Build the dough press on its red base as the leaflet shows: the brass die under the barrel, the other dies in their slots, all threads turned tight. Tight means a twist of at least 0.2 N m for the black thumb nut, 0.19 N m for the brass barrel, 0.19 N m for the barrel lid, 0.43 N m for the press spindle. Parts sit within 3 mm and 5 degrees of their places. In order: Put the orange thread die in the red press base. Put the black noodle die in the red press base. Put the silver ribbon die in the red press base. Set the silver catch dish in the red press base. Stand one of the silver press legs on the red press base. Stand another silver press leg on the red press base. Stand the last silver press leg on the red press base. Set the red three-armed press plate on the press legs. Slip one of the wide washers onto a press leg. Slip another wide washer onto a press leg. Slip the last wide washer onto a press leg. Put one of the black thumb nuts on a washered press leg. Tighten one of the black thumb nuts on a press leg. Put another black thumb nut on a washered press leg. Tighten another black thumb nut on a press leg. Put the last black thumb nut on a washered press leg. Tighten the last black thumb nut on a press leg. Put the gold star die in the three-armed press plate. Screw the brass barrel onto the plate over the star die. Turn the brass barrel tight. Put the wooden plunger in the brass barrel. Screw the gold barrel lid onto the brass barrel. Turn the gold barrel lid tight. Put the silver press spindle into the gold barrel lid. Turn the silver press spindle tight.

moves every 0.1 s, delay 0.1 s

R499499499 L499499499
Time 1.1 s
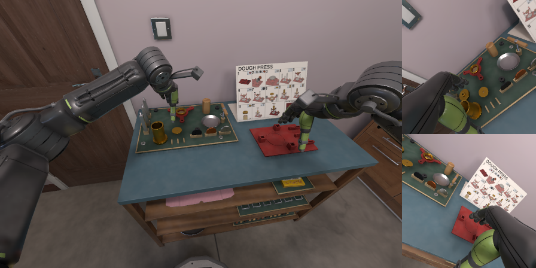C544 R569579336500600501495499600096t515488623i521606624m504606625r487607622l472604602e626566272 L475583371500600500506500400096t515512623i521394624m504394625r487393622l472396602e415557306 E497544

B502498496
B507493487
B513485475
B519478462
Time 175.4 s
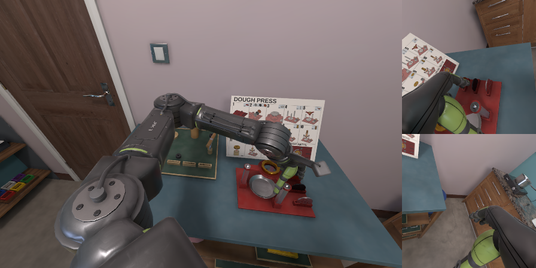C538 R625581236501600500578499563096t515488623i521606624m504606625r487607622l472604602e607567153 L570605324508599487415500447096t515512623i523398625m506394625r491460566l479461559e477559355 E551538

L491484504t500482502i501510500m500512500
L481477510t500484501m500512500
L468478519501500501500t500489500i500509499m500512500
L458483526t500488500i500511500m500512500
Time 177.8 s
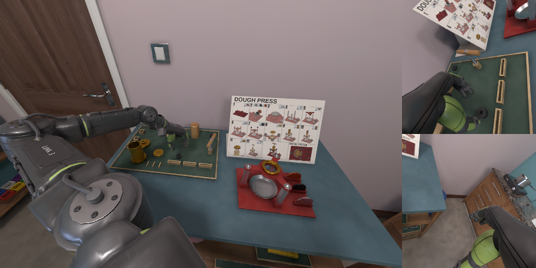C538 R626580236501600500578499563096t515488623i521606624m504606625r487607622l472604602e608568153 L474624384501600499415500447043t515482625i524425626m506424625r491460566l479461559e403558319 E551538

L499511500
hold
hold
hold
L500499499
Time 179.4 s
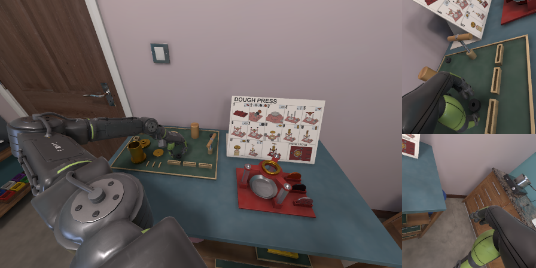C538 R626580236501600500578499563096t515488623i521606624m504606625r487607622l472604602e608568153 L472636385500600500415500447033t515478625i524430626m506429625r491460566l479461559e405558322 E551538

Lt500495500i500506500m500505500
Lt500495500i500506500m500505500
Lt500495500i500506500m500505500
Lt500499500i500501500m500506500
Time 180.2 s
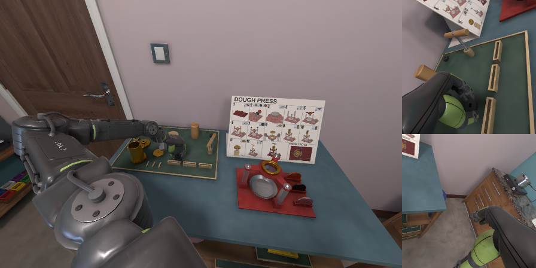C538 R626580236501600500578499563096t515488623i521606624m504606625r487607622l472604602e608568153 L472638385500600500415500447019t515472625i524438626m506437626r490460565l479461559e406558323 E551538

Lm500506498r500500497l501499497
L501496499i499508498r500500497l500500498
L501485499500498500500r500500497l500500498
L503474498500495500500t501487496r500500497l500500498
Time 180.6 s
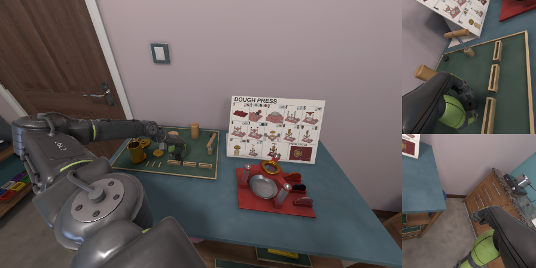C538 R626580236501600500578499563096t515488623i521606624m504606625r487607622l472604602e608568153 L472638385500600500415500447018t515471624i524438626m506436625r490460561l479460555e406558323 E551538

L509463494500488500500t501486496m500507497l500499498e493497489
L514457491499481500500i498508497r500499498l500499498e492498490
L521459488500476500500t501485496i498509497r500499498
L526465485500474500500t502483495i498510497m500508497l500499499
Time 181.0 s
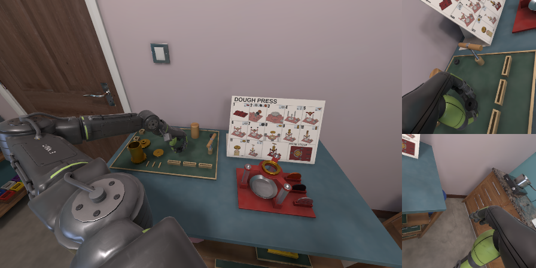C538 R626581236501600500578499563096t515488623i521606624m504606625r487607622l472604602e608568153 L476624383500600500425500433018t515471624i524438626m506437625r490460558l479460553e403557319 E551538

L532469482500472500500i498509497r499499499l500499499
L536471480500470500500
L540474479500468500500r499499499l500499499
L542478477499466500500
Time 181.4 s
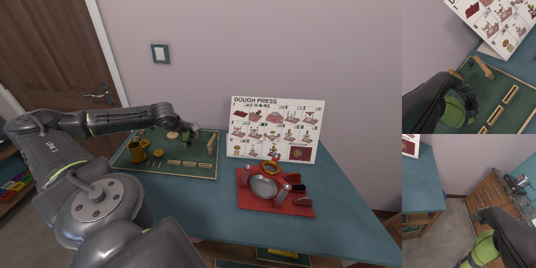C538 R626581236501600500578499563096t515488623i521606624m504606625r487607622l472604602e608568153 L489609375500600500459500409018t515471624i524438625m506437625r490458557l478459551e407556325 E551538

L543481476499466500500
L543483475499466500500
L540486476500469501500
Re500499500 L536490478499473501500e571490527
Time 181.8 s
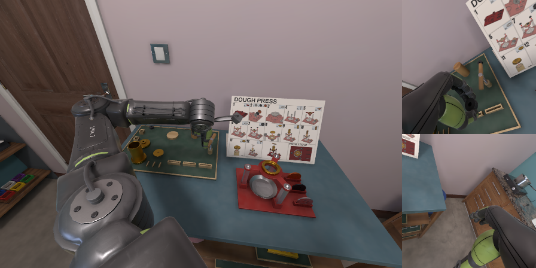C538 R625581236501600500578499563096t515488623i521606624m504606625r487607622l472604602e608568153 L507601365501600500510500400018t515471624i524438625m506437625r490458556l478458551e432556346 E551538

L534492479498476501500e565471516
L536491478499475501500e566458508
L539490476500472501500e571457499
L542494474500472500500e570465492
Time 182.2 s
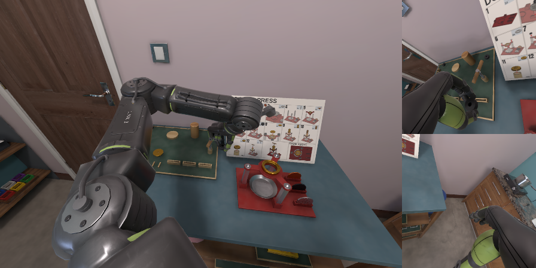C538 R625580236501600500578500563096t515488623i521606624m504606625r487607622l472604602e607567153 L523596356500600500547500412018t515471624i524438625m506437625r490458556l478458551e462545354 E551538

L542498474500474500500e566472485
L534504479500481500500e551479484
L522509486500489499500e534488487
L510507493e517495493
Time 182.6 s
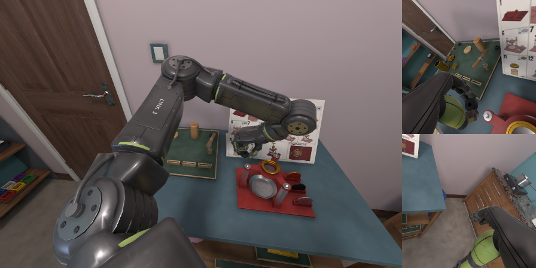C538 R625581236500600500578500563096t515488623i521606624m504606625r487607622l472604602e607567153 L540596346499600500576501435018t515471624i524438625m506437625r490458556l478458551e489532349 E551538

hold
L498500500499500500500
hold
hold
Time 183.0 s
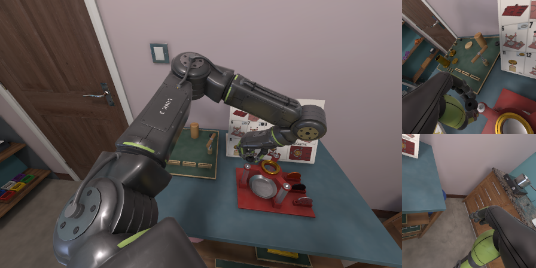C538 R625580236501600500578499563096t515488623i521606624m504606625r487607622l472604602e607567153 L543598344500600500579500438018t515471624i524438625m506437625r490458556l478458551e494531347 E551538

L500500501
L500501502e501496498
L499502502e502493497
L498503500e502494497
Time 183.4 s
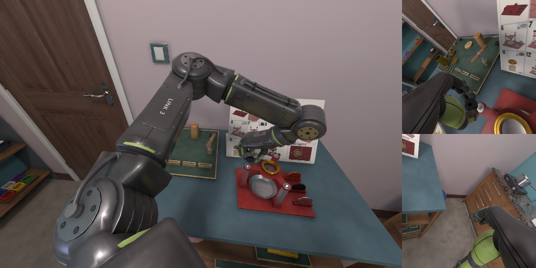C538 R625581236500600500578499563096t515488623i521606624m504606625r487607622l472604602e607567153 L543598344500600500579500438018t515471624i524438625m506437625r490458556l478458551e494530347 E551538

L499506500
L499510500
L498512500
L498511500500501499500
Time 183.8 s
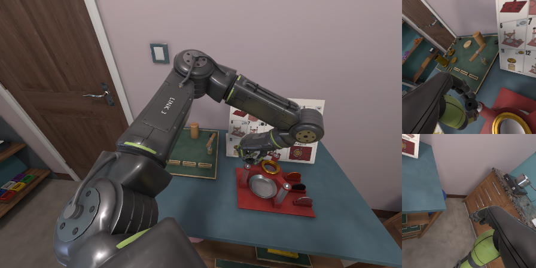C538 R625580236500600500578499563096t515488623i521606624m504606625r487607622l472604602e607567153 L543601345499600500579500438018t515471624i524438625m506437625r490458556l478458551e495530346 E551538

L499507500500509499500
L499502500500521500500
L499500499500536500500
L499500499500549500500
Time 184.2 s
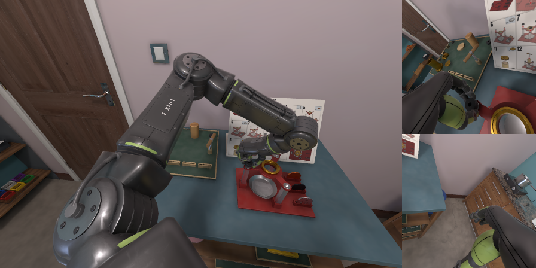C538 R625580236500600500578499563096t515488623i521606624m504606625r487607622l472604602e607567153 L543605345500600500568500427018t516471624i524438625m506437625r490458556l478458551e493531347 E551538

L499500499500555500500
L499500499500556499500
L499500499499556499500e446507508
L499500499500556500500t500483495r500499500
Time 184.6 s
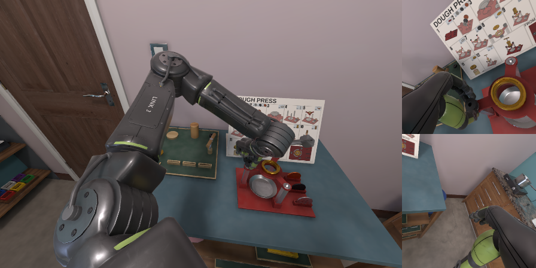C538 R625580236500600500578499563096t515488623i521606624m504606625r487607622l472604602e607567153 L544605344500600500496500400018t516471624i524438625m506437625r490458556l478458551e478531351 E551538

L498500498500554500500
L498500498500551500500
L498500499500546499500
L498500500499540499500
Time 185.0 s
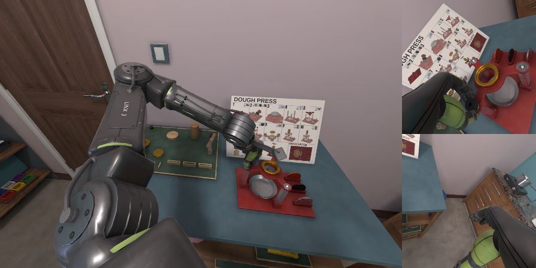C538 R625581236500600500578499563096t515488623i521606624m504606625r487607622l472604602e607567152 L544605344499600500424499434018t516471624i524438625m506437625r490457556l478458551e455538352 E551538

L498500500499537499500
L499500500499536499500
L499500500500534500500e496513501
L498500500500534500500e502519503
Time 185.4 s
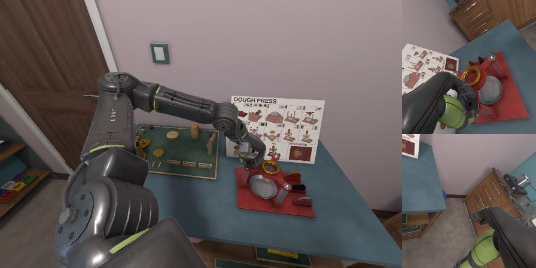C538 R625581236500600500578499563096t515488623i521606624m504606625r487607622l472604602e607567153 L543605344500600500401500488018t516471624i524438625m506437625r490457556l478458551e445542350 E551538

L498500500499535500500e505518504
L498500500500538500500e514521506
L498500499500541500500e520519507
L498501499499546500500
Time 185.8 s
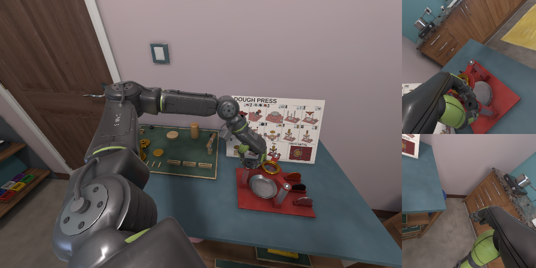C538 R625581236501600500578499563096t515488623i521606624m504606625r487607622l472604602e607567153 L543605344500600501408500540018t516471624i524438625m506437625r490457556l478458551e448550352 E551538

L498501500500552501500
L498501500500556501500
L499501500500557501500
L499501500500557501500e554498499
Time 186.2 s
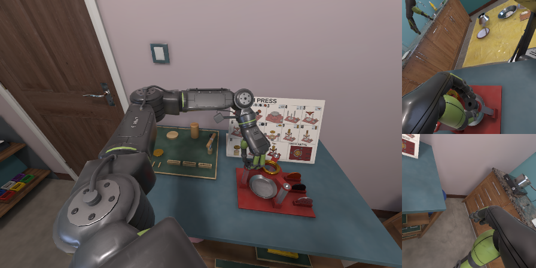C538 R625580236501600500578499563096t515488623i521606624m504606625r487607622l472604602e607567153 L543605344500600500461500592018t516471624i524439625m506437625r490457556l478458551e464554355 E551538

L498501500500556501500e551493496
Re500501500 L498501500501556501500
L499501500501557501500e543484490
L499500501501557501500e537472488
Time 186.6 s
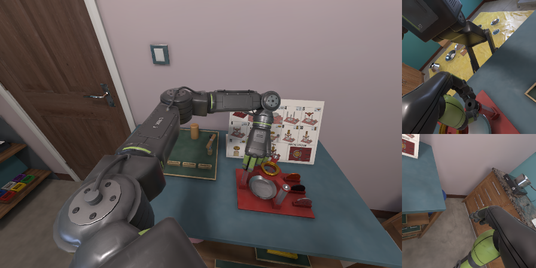C538 R625581236501600500578499563096t515488623i521606624m504606625r487607622l472604602e607568152 L542606344501600499544500590018t516471624i524439625m506437625r490457556l478458551e484554354 E551538

L499500501501556501500t499483495m499506498e528473488
L499500501501551501500e520476489
L499500501501543501500e513481491
L499500501501529500500
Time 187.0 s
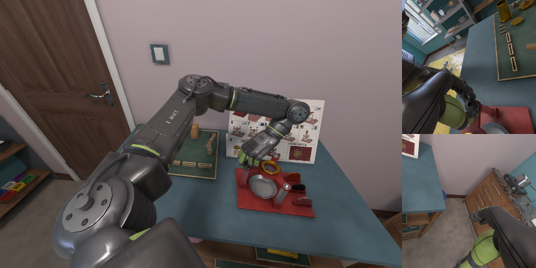C538 R625581236501600500578499563096t515488623i521606624m504606625r487607622l472604602e607568153 L543605344500600499596500529018t515471624i524439625m505437625r490457556l478458551e496542349 E551538

L499500501501513500500
hold
hold
hold
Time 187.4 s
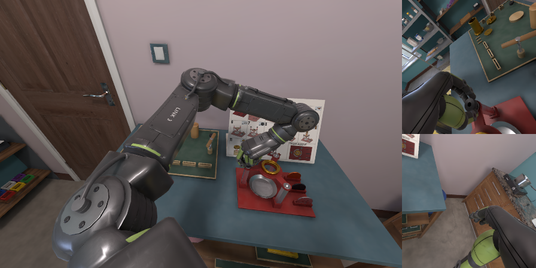C538 R625580236501600500578499563096t515488623i521606624m504606625r487607622l472604602e607568153 L543605344500600499600500503017t515471624i524439625m505437625r490457556l478458551e497540348 E551538

Lt500491498i499504499m500503499
Lt501500500i500501500m500501500
Lt500502500i500498500m500498500
L499500500501498500500t500504500i500496500m500496500
L499500500501488500500t500504500i500495500m500495500
L500499500501475500500t500503500
L500498500501460500500t500501500i500497500r500501502l500501501e495505503
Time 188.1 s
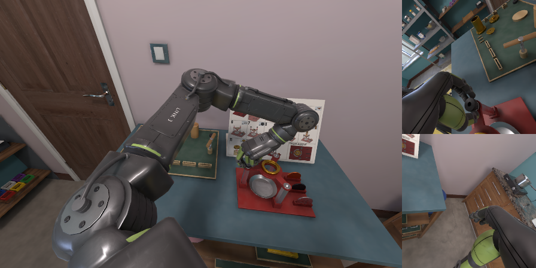C538 R625580236500600500578499563096t515488623i521606624m504606625r487607622l472604602e607568153 L543605344500600499599500510026t515475624i524435625m505433625r490457556l478458551e498540348 E551538

L500499500500449500500i500498500m501499500l500502504
L499499501500444500500r500502506l501503504e481505508
L498499501500443500500r500501504l501501505
L497498501501443499500e462501510
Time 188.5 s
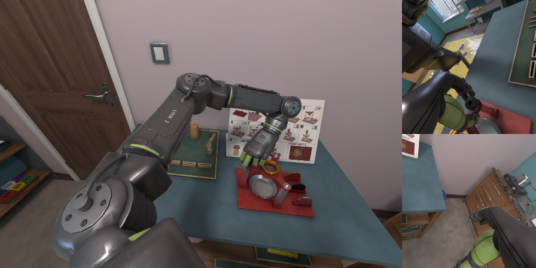C538 R625581236500600500578500563096t515488623i521606624m504606625r487607622l472604602e607568153 L543606344499600500568500573029t515476624i524432625m506431625r490459559l478460554e492543350 E551538

L497499500500443499500r500500502l500500503
L498498500500443499500r500500502e450498505
L498498500500443499500r500500502l500500502
L498499499500443499500r500500502e447497498
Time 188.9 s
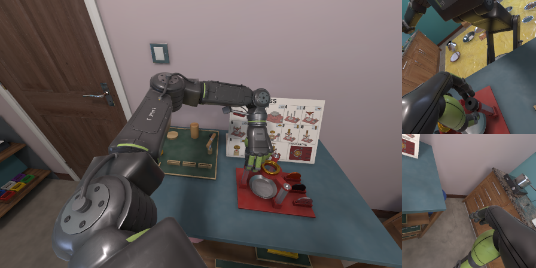C538 R625580236501600500578499563096t515488623i521606624m504606625r487607622l472604602e607568152 L543605344499600500488500599030t515476624i524431625m506431625r490459563l478461558e474543354 E551538

L498499499500444499500r500500502l501500501
L499498499500451499500
L499498498501458499500e470495493
L499498498501461499500
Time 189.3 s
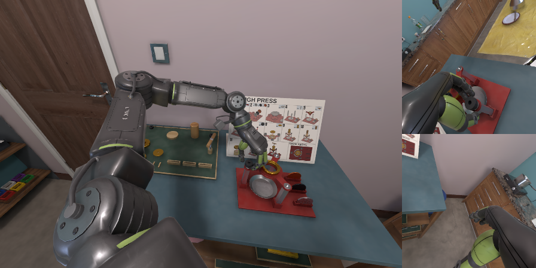C538 R625580236501600500578499563096t515488623i521606624m504606625r487607622l472604602e607568153 L543605344499600500419500559030t515476624i524431625m506431625r490459565l479461559e454542352 E551538

L499498498500465499500
L499499498499468500500
L499499498500468500500e494505499
L500499498500467500500e497513502
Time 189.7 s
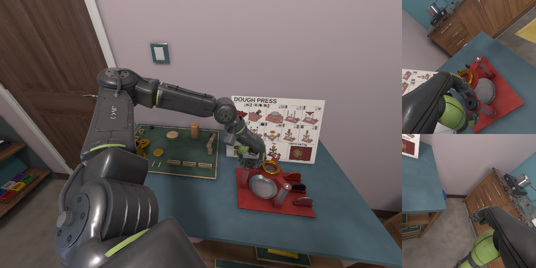C538 R625581236500600500578500563096t515488623i521606624m504606625r487607622l472604602e607568153 L543605344500600500400500509030t515476624i524431625m506431625r490459565l479461559e446539350 E551538

L500499499500465500500e503515504
L500498500501463500500e511511505
L500499500501460500500
L500499499500456500500
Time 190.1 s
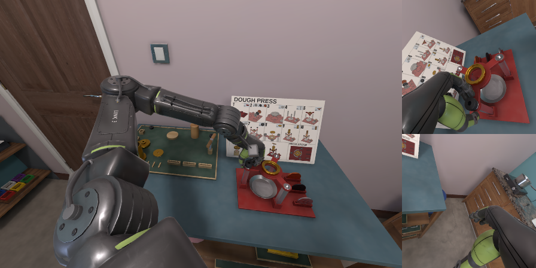C538 R625581236501600500578499563096t515488623i521606624m504606625r487607622l472604602e607568153 L543605344499600500409499458030t515476624i524431625m506431625r490459565l479461559e447545351 E551538

L501498499500452500500
L501499499500447500500
L500499499501444501500e563489500
L500500499501443501500
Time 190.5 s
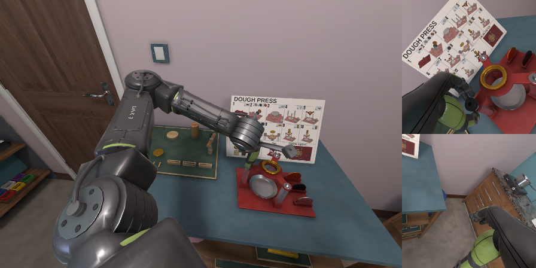C538 R625580236501600500578499563096t515488623i521606624m504606625r487607622l472604602e607568153 L543605344501600499460499408030t515476624i524431625m506431625r490459565l479461559e465541354 E551538

L500500499500442501500e556489491
L499500499499442501500e550480485
L499498500500445501500e542476482
L499498500500454501500e530484486
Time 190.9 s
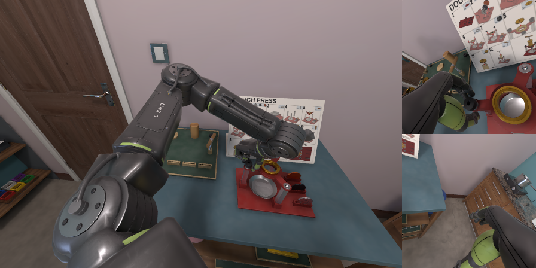C538 R625581236500600500578500563096t515488623i521606624m504606625r487607622l472604602e607568153 L543606344501600499544499410030t515476624i524431625m506431625r490459565l479461559e488536350 E551538

L499498500500465501500e520488489
L498499500500481501500
L498499500500494500500
L498499500
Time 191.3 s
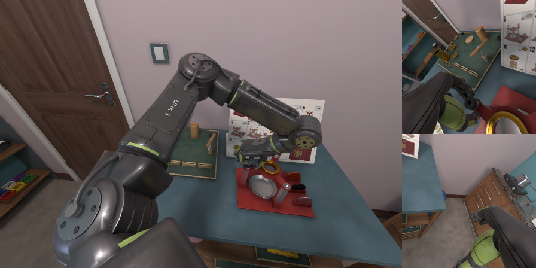C538 R625581236500600500578499563096t515488623i521606624m504606625r487607622l472604602e607568153 L543605344500600500583500445030t515476624i524431625m506431625r490459565l479461559e497531346 E551538

hold
hold
hold
L498499501
hold
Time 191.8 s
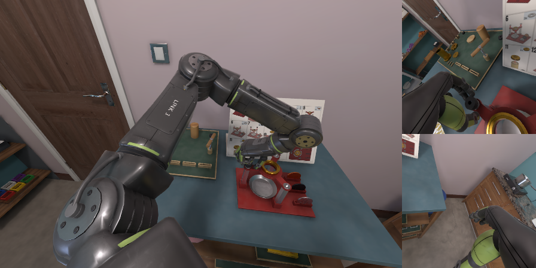C538 R625581236500600500578499563096t515488623i521606624m504606625r487607622l472604602e607568153 L543605344500600500584500445030t515476624i524431625m506431625r490459565l479461559e497531346 E551538

L498500501
hold
hold
Lt500498500i499502500m500501500
Lt500495500i499506500m500505500
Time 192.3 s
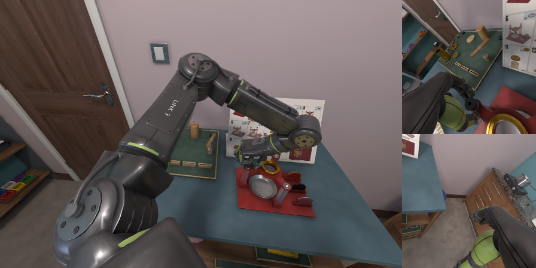C538 R625581236500600500578499563096t515488623i521606624m504606625r487607622l472604602e607568153 L543605344500600500584500445030t515476624i524431625m506431625r490459565l479461559e497531346 E551538

Lt500495500
Lt500495500i500506500m500505500
Lt500499500i500501500m500502500
Lt501493498i500504499m500502499
L499499500500502500500t501487496i499507498m500505498r500500497l500500497
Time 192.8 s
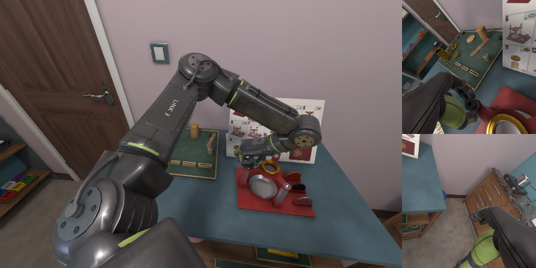C538 R625581236501600500578499563096t515488623i521606624m504606625r487607622l472604602e607568153 L543605344500600500584500445021t515472625i524436626m506436625r490459565l479461559e497531346 E551538

L499499500500512500500t501485495i499508497m500506497
L498499500500524500500t501489497i499507498m500504498r500500497l501500497e492492500
L498498500500539500500r500500497l501499498
L498498499500550499500i499507498l501499498
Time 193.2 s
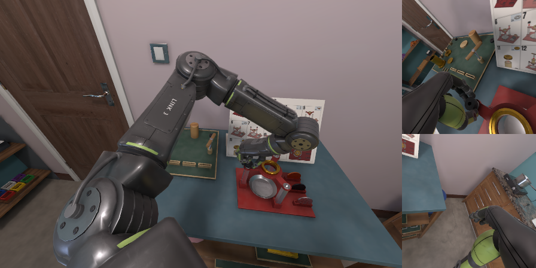C538 R625581236500600500578500563096t515488623i521606624m504606625r487607622l472604602e607568153 L543605344500600500572500431019t515470624i524436626m506437625r490459562l479461556e495529346 E551538

L498498499500555499500r500500497l500500498
L498499500499556500500t501487496i499509497m500505498l500500498e453508512
L498499500500555500500t501485496i498509497m500506498r500499497l500500498
L498498499500555499500i498509497l500499498e439524509
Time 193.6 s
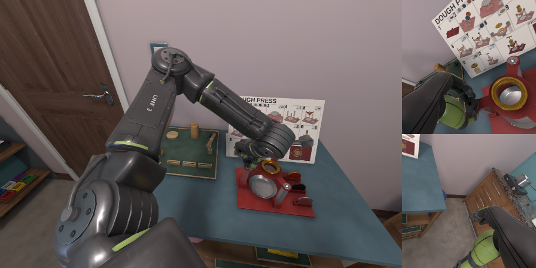C538 R625581236500600500578499563096t515488623i521606624m504606625r487607622l472604602e607568153 L543606344499600499500499400019t516470624i524436626m506437625r490459559l479460554e479529350 E551538

L498498500500554499500r500499498l500499498
L498498501500552499500i499510497r500499498
L498498500500546500500
L499498500500540500500
